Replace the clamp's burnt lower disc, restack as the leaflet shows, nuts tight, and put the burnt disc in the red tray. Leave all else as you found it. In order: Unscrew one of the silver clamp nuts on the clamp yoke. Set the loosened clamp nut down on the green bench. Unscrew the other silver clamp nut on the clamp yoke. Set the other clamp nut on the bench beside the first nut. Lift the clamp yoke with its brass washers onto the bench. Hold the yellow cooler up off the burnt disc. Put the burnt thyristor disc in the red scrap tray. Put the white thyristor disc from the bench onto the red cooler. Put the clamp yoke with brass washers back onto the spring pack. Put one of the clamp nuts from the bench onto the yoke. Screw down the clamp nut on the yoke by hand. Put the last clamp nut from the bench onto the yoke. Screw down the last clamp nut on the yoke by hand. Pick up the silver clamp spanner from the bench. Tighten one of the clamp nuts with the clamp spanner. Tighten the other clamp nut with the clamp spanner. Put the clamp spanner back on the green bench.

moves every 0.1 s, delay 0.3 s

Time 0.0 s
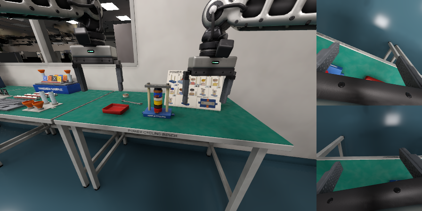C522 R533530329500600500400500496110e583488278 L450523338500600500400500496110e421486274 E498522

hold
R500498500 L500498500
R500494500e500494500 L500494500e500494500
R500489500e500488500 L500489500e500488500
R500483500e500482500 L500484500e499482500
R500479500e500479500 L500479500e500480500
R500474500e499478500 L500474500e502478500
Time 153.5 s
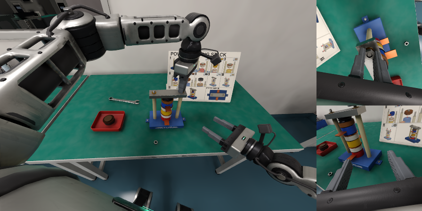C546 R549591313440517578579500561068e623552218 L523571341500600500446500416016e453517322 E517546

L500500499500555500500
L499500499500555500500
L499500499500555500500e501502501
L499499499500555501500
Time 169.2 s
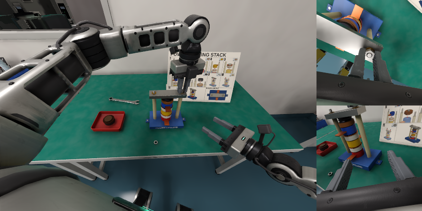C546 R549591313440517578579500561068e623552219 L523572340500600500599500511016e453524323 E517546

L499500501501555500500
L499500501500555500500
L499500501500543500500
L500500501500521500500
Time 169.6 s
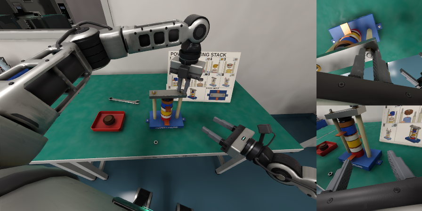C546 R549591313440517578579500561068e623552219 L523571340500600500576500435016e453524323 E517546

hold
hold
L500500501500500500510
L500500501500500500509
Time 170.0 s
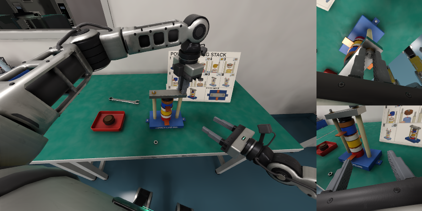C546 R549591313440517578579500561068e623552219 L523571340500600500546500411016e453525323 E517546

hold
hold
L500500499500496500500
L500500499500477500500e501496500
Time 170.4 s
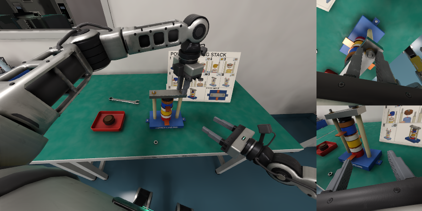C546 R549591313440517578579500561068e623552219 L523571341500600500546500411025e453525323 E517546

L500500500500457500500
L500500500500447500500
L500500500500446500500e501498500
L500500500500446500500
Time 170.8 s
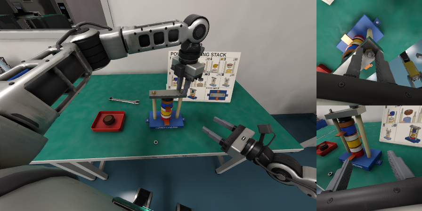C546 R549591313440517578579500561068e623552219 L523571340500600500572500430025e453524323 E517546

L500500500500445500500
L500500500500445500500e501498500
L500500500500445500500
L500500500500446500500
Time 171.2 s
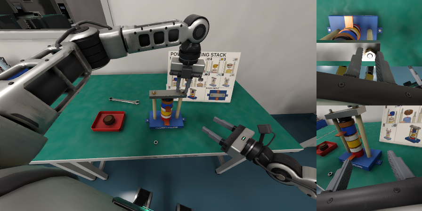C546 R549591313440517578579500561068e623552219 L523572340500600500600500503025e453524323 E517546

L500500500500446500500e501497500
L500500500500445500500
L500499500501445500500
L500500500500445500500e499495499
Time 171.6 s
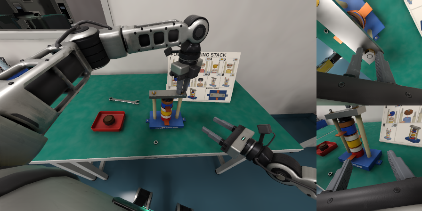C546 R549591313440517578579500561068e623552219 L523572340500600500567500574025e453523323 E517546

L500500500500446500500
L500500500500446500500
L500500500500445500500
L500500500500445500500
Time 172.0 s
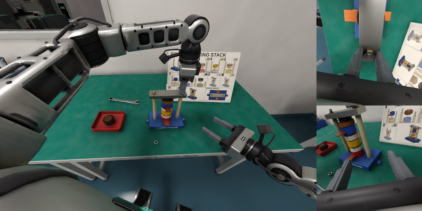C546 R549591313440517578579500561068e623552219 L523571340500600500493500600025e453521323 E517546

L500500500500446500500e498496499
L500500500500446500500
L500500500500445500500
L500500500500445500500e498496499
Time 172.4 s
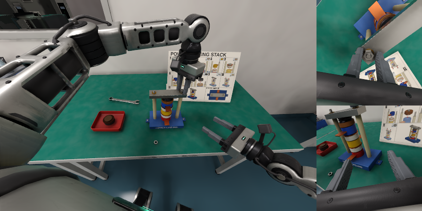C546 R549591313440517578579500561068e623552218 L523571340500600500423500564025e453521323 E517546

L500500500500445500500
L500500500501446500500
L500500500501446500500
L500500500500445499500e499496500
